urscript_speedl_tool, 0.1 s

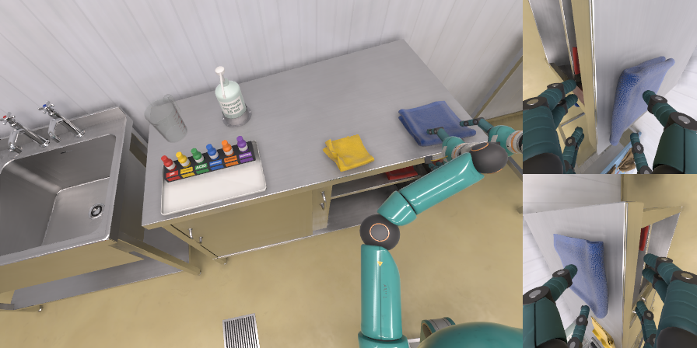R 536 752 506, -22 74 63, 13 66 -74, 95, tips 0 -56 145, 12 55 147, -12 55 147. L 433 752 488, 0 75 66, -14 -66 74, 95, tips 0 57 146, 12 -55 147, -12 -55 147. Base. Camera 1665, -15 85 51, 98 18 0

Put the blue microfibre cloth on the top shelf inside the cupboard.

speedl(in_tool([0.003, 0.044, 0.051, 0.00, 0.00, 0.00]), a=5) # right
rq_move(62) # right
set_thumb([0.000, 0.000, 0.000]) # right
set_index([0.000, 0.000, 0.000]) # right
set_middle([0.000, 0.000, 0.000]) # right
speedl(in_tool([0.006, -0.048, 0.053, 0.00, 0.00, 0.00]), a=5) # left
rq_move(62) # left
set_thumb([0.000, 0.000, 0.000]) # left
set_index([0.000, 0.000, 0.000]) # left
set_middle([0.000, 0.000, 0.000]) # left
set_base([0.000, 0.000, 0.00])
